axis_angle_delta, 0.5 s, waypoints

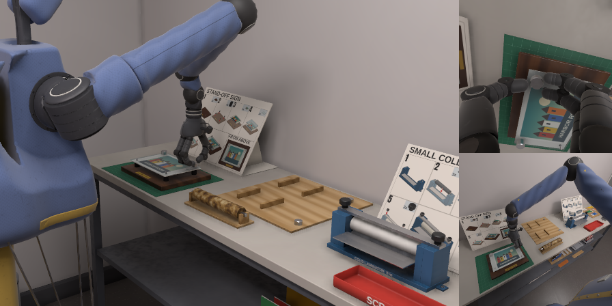R 717 89 61, 0 -1 -100, -100 -9 0, 24, tips 0 -24 159, 15 22 160, -15 22 160. Camera -678 -1639 766, 64 71 -29, 74 -67 1

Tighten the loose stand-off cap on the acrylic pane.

position: -0.1 0.1 0.1; rotation: 0.01 0.00 1.00 59.6; thumb: 0.0 0.0 0.0; index: 0.0 0.0 0.0; middle: 0.0 0.0 0.0
